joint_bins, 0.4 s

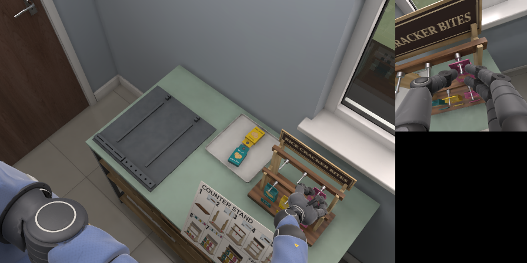R joints 68 95 -102 113 -7 -29 -150, 673 -714 284, 75 -16 -64, -42 -86 -28, 14, tips 0 -19 177, 15 17 178, -15 18 178. Torso joints 902. Base. Camera 19 -694 1620, 43 31 -85, 52 -85 -4

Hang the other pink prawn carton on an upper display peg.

127 132 129 132 129 127 127 23 128 128 128 128 128 128 128 128 128 128 128 128 128
